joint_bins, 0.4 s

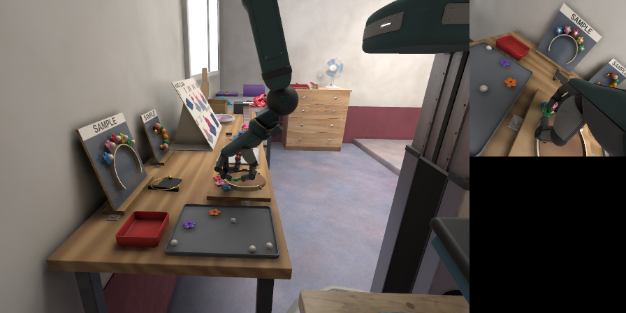R joints -7 74 122 -51 11, 433 64 41, -5 11 -99, 100 -3 -6, 12, tips 17 27 107, 18 64 108, 7 44 71. Torso joints 864. Base. Camera 340 659 327, 15 -93 -34, -99 -17 1

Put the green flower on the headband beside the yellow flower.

154 128 124 132 158 30 128 128 128 128 128 128 128 128 128 128 128 128 128
